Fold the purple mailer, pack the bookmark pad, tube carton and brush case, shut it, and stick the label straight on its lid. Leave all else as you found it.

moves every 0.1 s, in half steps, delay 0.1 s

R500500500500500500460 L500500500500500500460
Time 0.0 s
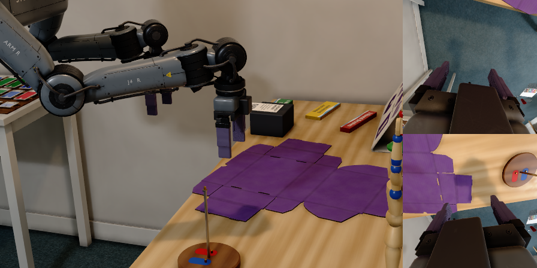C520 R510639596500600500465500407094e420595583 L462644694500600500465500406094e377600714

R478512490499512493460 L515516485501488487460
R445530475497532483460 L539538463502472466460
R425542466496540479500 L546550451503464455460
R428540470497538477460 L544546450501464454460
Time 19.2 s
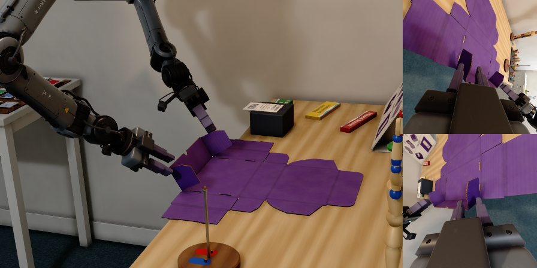C520 R470664633573557537491562422030e393570561 L498662697547554431480430432030e444571796

R465508493543488453500 L492504524431488489500
R468506493543486453500 L494504525433486488500
R474504490543486451500 L499508531440482491500
R474502488541488453500 L502514538446476494500
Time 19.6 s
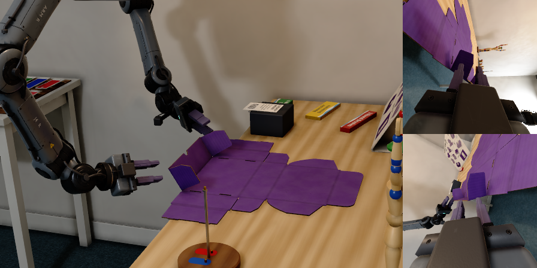C520 R462666631582513556524581446030e392577569 L496664703558512419479406472030e442578788

R475506486539500463500 L510528553458462503500
R478512477535516480500 L518546564472446515500
R483518472534534497500 L524558573479438522500
R490522465534548509500 L528562575481436523500
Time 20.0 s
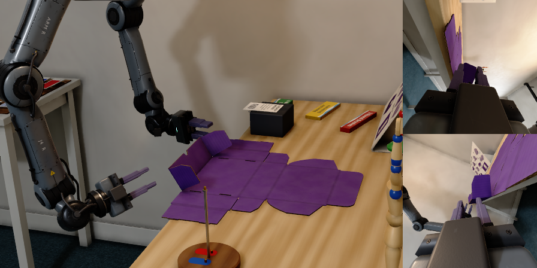C520 R458668627584479551541585468030e393592593 L499672715581495442490401494030e434587768

R500524462533554517500 L521544553488454516500
R506526459531554519500 L508520523495480507500
R508526460531554517500 L503504508
R510526460533556517500
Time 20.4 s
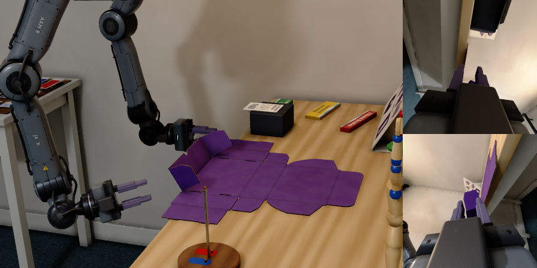C520 R457673619598483510519596478030e389594614 L502679724594499465500400501030e431592751

R510528458533556519500
R506528459531554519500
R503520471522538513500
R502508488
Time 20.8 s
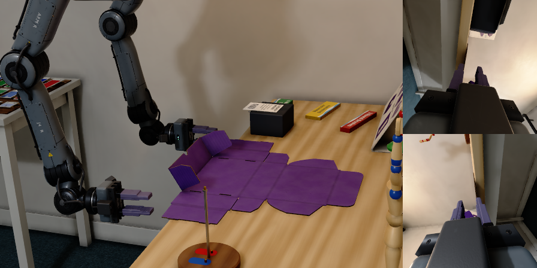C520 R459679611595498468501600498030e388593632 L502679724594500465500400500030e431591751

hold
hold
R500500500
hold
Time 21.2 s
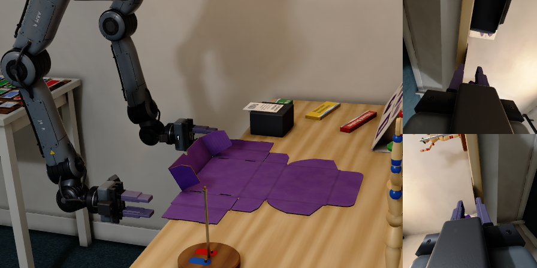C520 R459679610594500465500600500030e388592635 L502679724594500465500400500030e431591751

R508504497 L508504497
R531514489 L531516489
R548522482 L550522482
R546514483 L548514482
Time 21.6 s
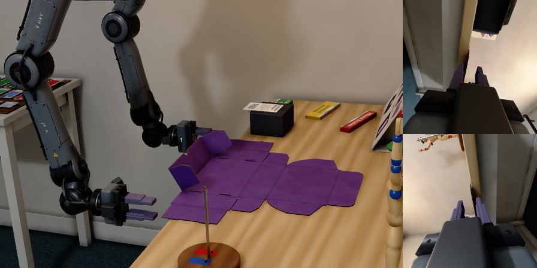C520 R463681608594499465500600500030e390594634 L506681723594500465500400500030e433593750

R531506489 L530504487
R521502493 L519502493
R521500493500500502470 L521500493500500502470
R515500494 L517500493
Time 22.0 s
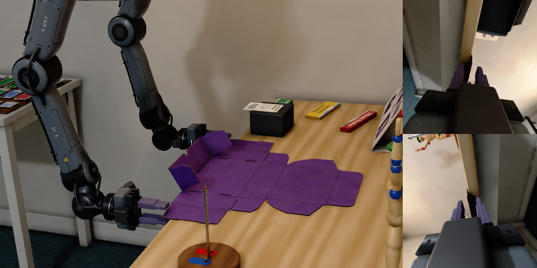C520 R470683605594500465500600500030e395596632 L513683720594500465500400500030e438596748

L504500497
hold
hold
hold
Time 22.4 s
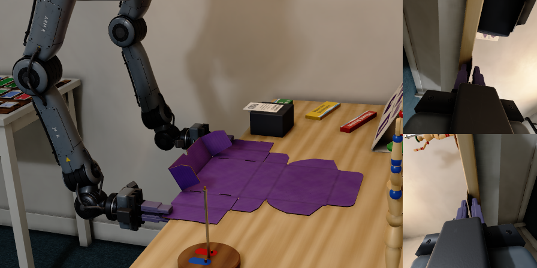C520 R471683605594500465500600500006e395597632 L514683719594500465500400500010e438596748

hold
hold
R500496500503500504500 L500494500503500504500
R500480498507500519500e439468487 L498478502507500517500
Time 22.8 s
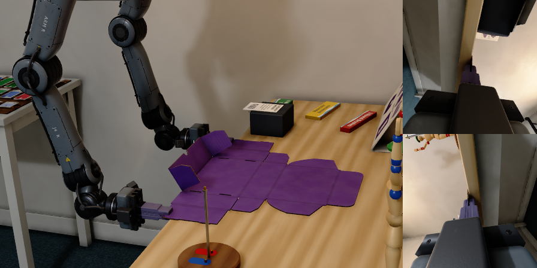C520 R471683605594500465500600500002e395597632 L514683719594501465501400500002e438596748

R496464499511500531500e401444475 L494464503511500531500
R488456502514500536500e398434468 L490456504514502536500
R492452501515500540500e407428462 L495450505516502540500
R496444501518500548500 L497444505518502548500
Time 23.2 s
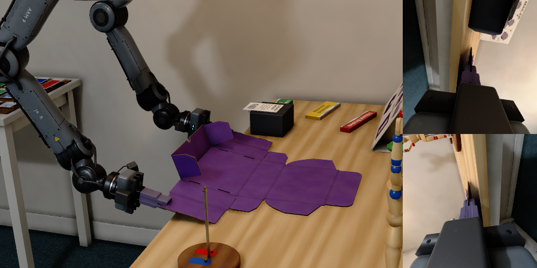C520 R470675605591525465477597509002e378586628 L514674719591525466523403491002e424585756

R496438501519498554500 L495438505519500554500
R490436502522498559500 L489436506522500559500
R486436504524498563500 L485438508524502563500
R485442504525498565500 L485442508525502565500
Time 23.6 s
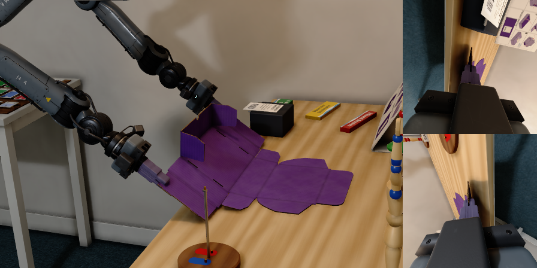C520 R469661606572563472441577523002e362570620 L512661720573563473559423478002e411569763

R485450504524498563500e499496466 L485450506524502563500
R486462502522498559500 L485460506522502559500
R486470504521498555500 L485470506519500556500
R488480504517498546500e533546529 L489480506515500546500
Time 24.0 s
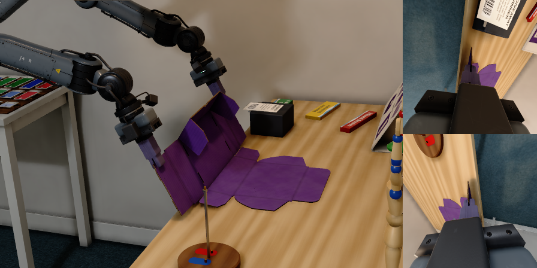C520 R466651607537592486414539533002e361568614 L509651721537592486586460467002e410568764

R492490501514500534500 L494490503512500535500
R492498501511500529500 L494496503511500529500
R490502502508500527500 L494498503510500527500
R496506501511500529500 L500504502511500529500
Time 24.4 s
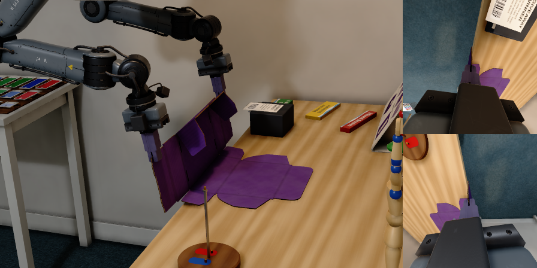C520 R464648608513599495407514535002e370578633 L507648722513599495593486465002e416577758

R501512494511500531500 L504512497511500531500
R509522494511500529500 L512520496511500529500
R513530494510500525500 L515528496508500525500
R511536494507500519500 L514534496507500519500
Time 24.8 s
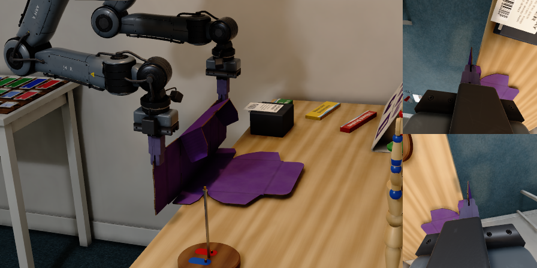C520 R466650607493600502407493535002e387588646 L509651721493600503593507464002e425588749

R510538496506500511500 L512536498504500512500
R508532497503500508500 L508530499503498508500
R508526497 L506522499
L506514499500500502500
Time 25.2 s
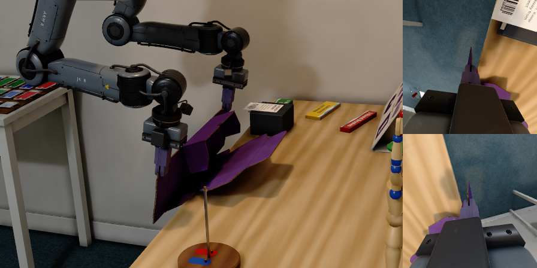C520 R467657607484599506408483534002e395594642 L510657721484598506592517465002e433594746

R502508498500500500500
hold
hold
R498484500497502494500 L498482502497498492500
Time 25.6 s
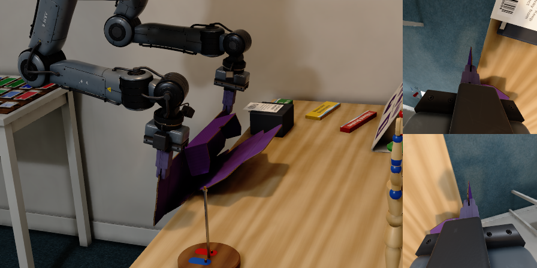C520 R468658606483598506408482534002e396595641 L511658721483598506592518465002e435595745

R494464501494502487500 L494464503496500485500
R490458502490500477500 L491458506492500477500e443462513
R490462502487500470500 L489460506489500469500
R494478499487500470500 L492476503489500469500
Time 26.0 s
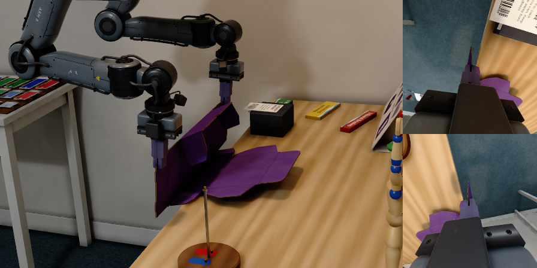C520 R466651607495600502406495535002e390590645 L509651721495600501593505465002e428590746

R498494498490500475500 L498492502492500475500
R503500495490500477500 L506500499492500477500
R505500495490500477500 L504500499492500477500
R504500497490500475500e424450316 L500502500492500477500e491460580
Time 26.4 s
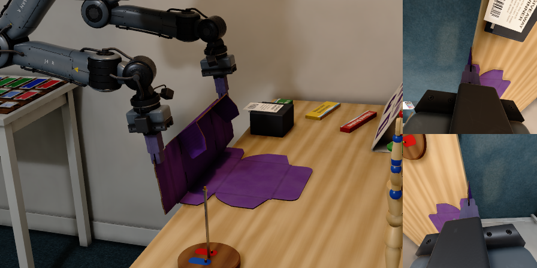C520 R466649607515599495407516535002e375581639 L509649721514599494592484465002e418581753

R504504499490500473500e443442321 L502506500490500473500
R500510498487500472500e466450398 L502510498489500469500e491452568
R498514502489500469500e475462480 L502512502489500469500e485454545
R500516502486500466500e476468502 L503516504488500465500e477460520
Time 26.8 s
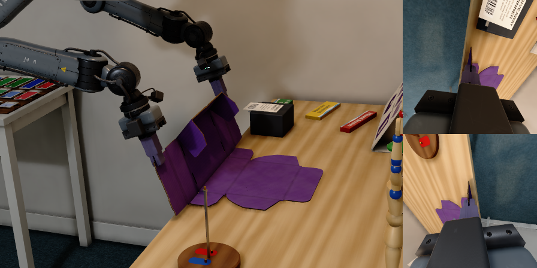C520 R466651607534593488413536533002e363571609 L509650721534593487587463467002e415571767

R505524495483500454500e486476488 L505526495483500454500
R507538495479500443500e494490489 L508538497479500443500
R508550497476500439500e513516492 L506550499478500439500
R508558497476500437500e533546501 L508558499478500437500
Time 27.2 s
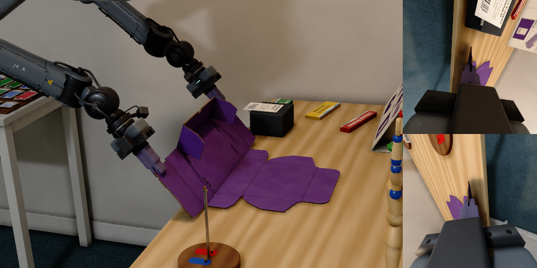C520 R467657607565572476433569526002e360566608 L511657721565572475568431475002e411565769

R511562492476500439500e547568531 L512562496476498439500
R513564492477500443500e563582563 L514566498479498443500
R513564494479502447500e580584580 L514564498481500446500
R511560494483502454500e594582584 L512558498484500452500
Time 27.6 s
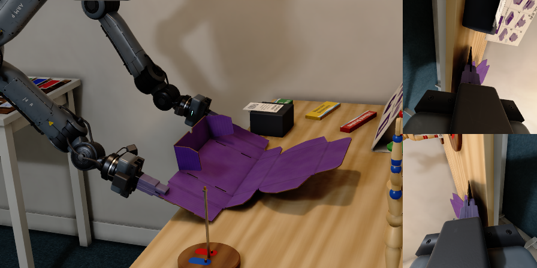C520 R470671606589532468470595511002e370579614 L513671720589532466530405489002e417576763

R507552495484502462500e604572579 L508554501485498460500
R503544495487504470500e603560563 L506544501487498470500
R502532498493506479522e587544539 L508530501493498479522
R502516500e550522520 L506516501496498490500
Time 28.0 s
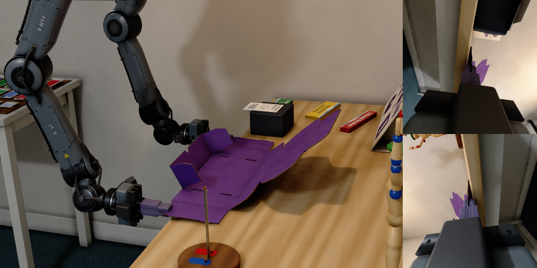C520 R471681605594502467498600501002e391595629 L514681719593502464502400499002e434593751

R500504498500506498500e518506511
hold
hold
R502500500
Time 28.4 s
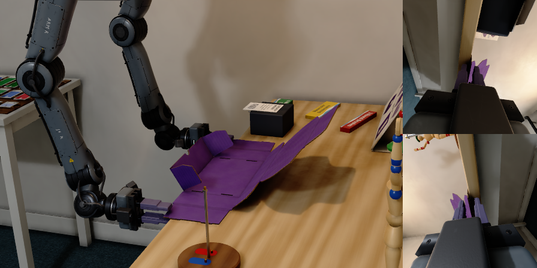C520 R471683605594500466500600500024e397598631 L514682719593500464500400500023e438596749

R492500503500500502500 L492498501502500500540
R465498508501496508500 L465490508508502501540
R444494507503488516500 L445474511518504501540
R449488496502478528500 L451450500535508503528
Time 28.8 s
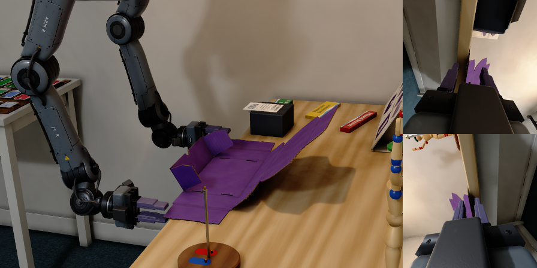C520 R467682606594504467496600501024e394596630 L510681720593502464500400496060e436594750

R469484485504470538500 L473428480545510503500
R493480481507462541500 L481412471553512504500
R512480484505458546476 L479402471561514502500e441404574
R539482488495452543500 L481404471563514502500
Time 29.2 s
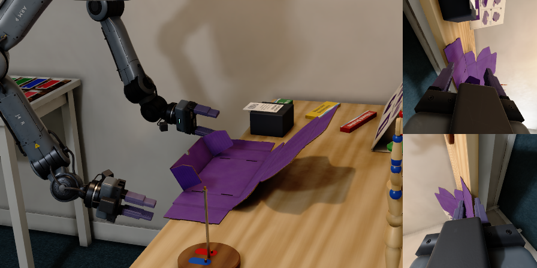C520 R461679603594532491468595500024e374582608 L503664717590519460501409459079e420579764

R565486490485446535500 L486412466563514504500
R591488486482444527500 L497432456562518508500
R607488485480442526500 L504458449557524513500
R613490484480442526500 L515486439550528522500e514510510
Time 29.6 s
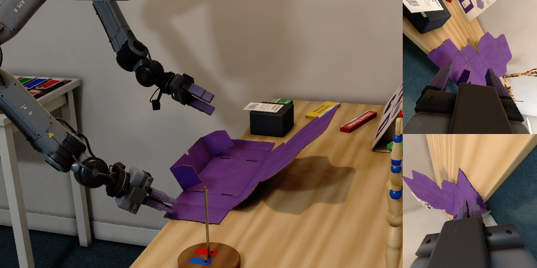C520 R476676601580556522450582473002e379573577 L500648708583543463498438422081e412562775

R613490482480444526500 L520508432546530533500e535544503
R610490480480444526500 L523522427544530537500e538572474
R610488478480446526500e618542479 L525532425544532537500e529588429
R610488476480446527500e629562512 L528538423542532538500e530598386
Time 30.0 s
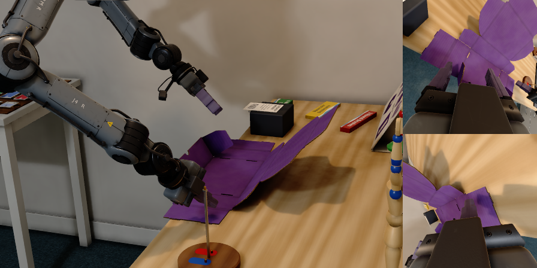C520 R500674597554574540455565439000e401574560 L504650693561573468489467406081e418570774

R608488481480444527500e661564529 L528540425545532539500e548602355
R587486488487458518500e636542527 L527536429542530538500e575596346
R544490497495480509500e569516515 L522528434536526533500e599584359
L511526444531524529500
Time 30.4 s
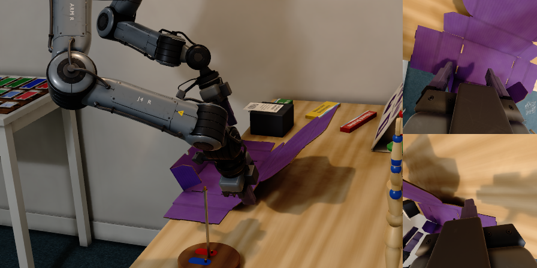C520 R519671593527586543470550419000e430585564 L511657677532593483473492404081e429591745

L507516465522516521500
L504506487
hold
hold
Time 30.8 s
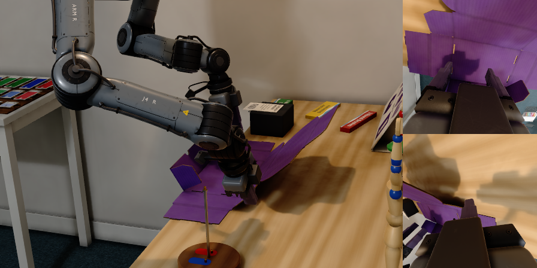C520 R519672593526586543470550419000e432585564 L513660670520598492464500407081e445600727

hold
hold
hold
R502498502 L500502502
R502498500
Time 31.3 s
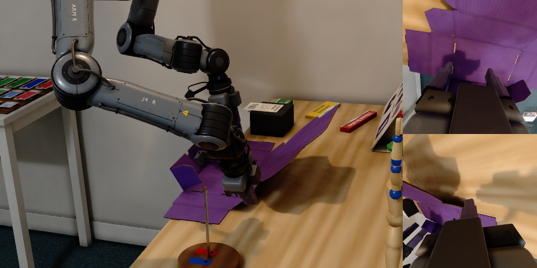C520 R519672594526586544470550419000e432586564 L512660671520598492465500406081e445600727

L500500502
hold
hold
L502538500
R503502504 L504578499
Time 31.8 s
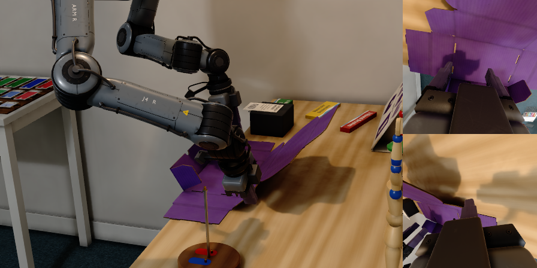C520 R519671594526586544470550419000e432585564 L513661671520598492465500406081e445600727

R509516517 L502592500e483494511
R517528532 L499586496e495498507
R519536542 L500562498
R513532543 L498534500
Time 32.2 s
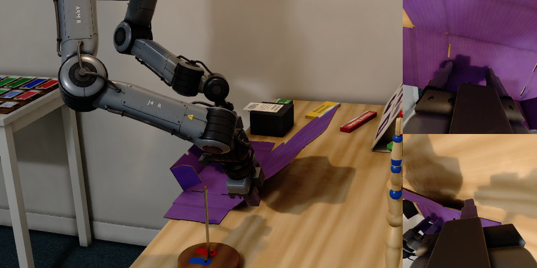C520 R522676598526586544470550419000e435587567 L513680671519598493465500406081e443599729

R489510530494502499500 L498514500
R468484515489504496500
R458476515487504496500
R458478527489504496500
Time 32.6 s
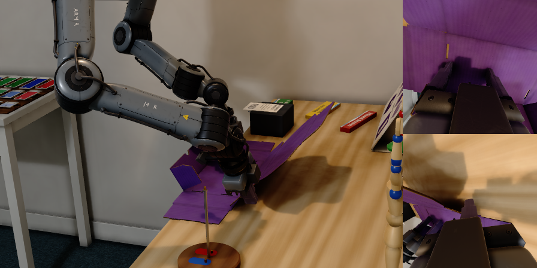C520 R519676604528588539469546417000e432589569 L513682670520598493465500406080e443599729

R462480539489504496500
R465484544489504496500
R471488549489504496500
R478492552487504496500
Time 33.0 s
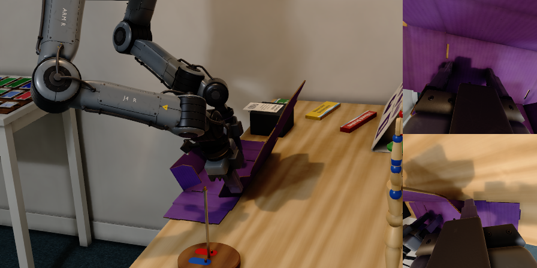C520 R511672612532590530468540414000e420589569 L513682670520598493465500406080e443599729

R486498551487504494500
R488504551489502494500
R495506543489502496500
R506506538488502498500
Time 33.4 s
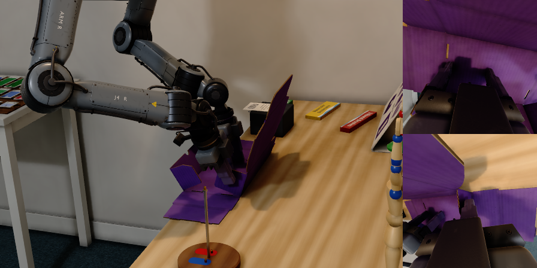C520 R508671623536591521467533412000e414590574 L513682670520598493465500406080e443599729

R512508535488502498500
R515510532487502496500
R521514527487502496500
R524518525487502496500
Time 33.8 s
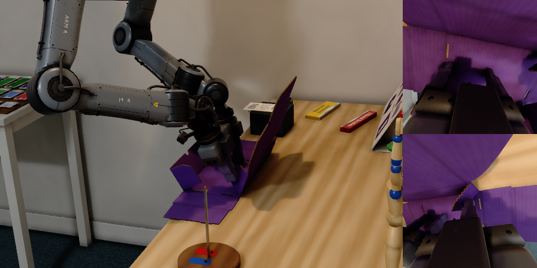C520 R511673630538592511466525409000e416594579 L513682670520598493465500406080e443599729

R527520520487500496500
R523516517488500498500
R496480515
R466438518
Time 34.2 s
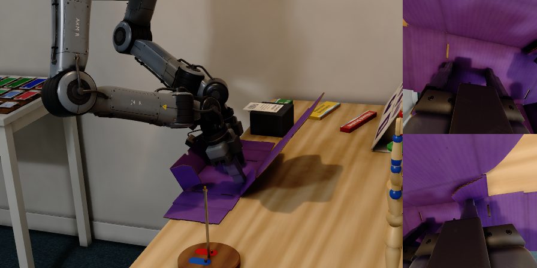C520 R516676635540592503466518408000e423597583 L513682670520598493465500406080e443599729

R454416515e472478466
R458418519498500502540e482484477 L500500500
R463466524488498524540e498518537 L500456500
R466526530479498544540e517546593 L503406504500498498460
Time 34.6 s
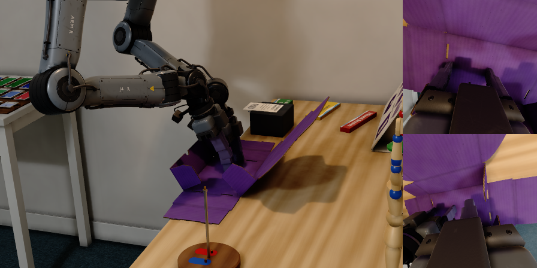C520 R506660638537593501466515407000e418594578 L513681670519598493465500406081e443599729

R482574527485498531540e531534568 L516398514495498493460
R494598513494500511540e534512521 L525418518488500486460
R495582497498500502540e527502502 L532450521482498477500e473484573
R498550500500500500540 L541476530479498467460e467476598
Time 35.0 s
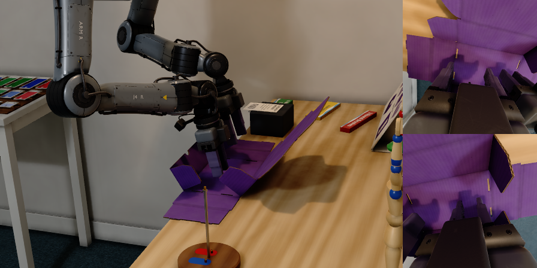C520 R503676642520598492465500406039e424600590 L517661673527595486465497406066e444600736

R501534504500500500533 L544488534474498466460e467470600
R500522500 L552490536469498458460e473464595
R500510498 L565490542462498449470e489464597
L568496544461502462500
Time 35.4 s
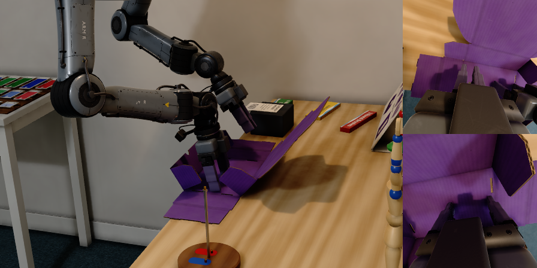C520 R503682643520598493465500406079e426600591 L528658681554579470465488407009e438594756

L567504542469506483500
L566516532480510513500
L555528526492516542500e621510558
L550532524501518555500e665506555
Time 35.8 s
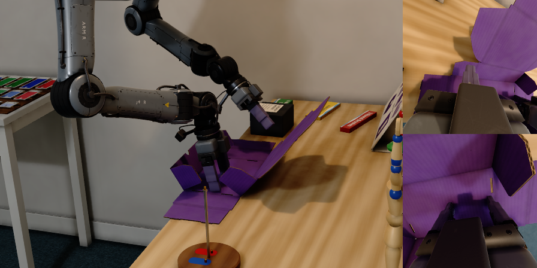C520 R503682643520598493465500406079e426601591 L542661688554570452460471413000e448592772

L551534526503518558500e688498535
R498508498500500500500 L553536528505518558500e680498496
L551534526505516558500e659502458
L544530521503516556500
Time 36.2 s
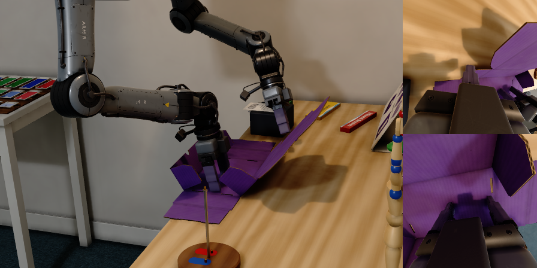C520 R503682643520598493465500406079e426600591 L553669694514585450464457417000e484592778

L529518514500512540500
L511504504
hold
hold
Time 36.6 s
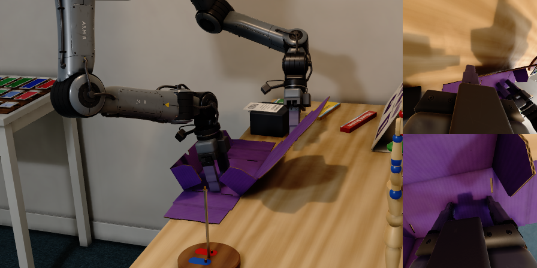C520 R503682643520598493465500406079e426601591 L558672696491586450470450419000e505592769

L502500500
hold
L497504496
L493516481500502500500
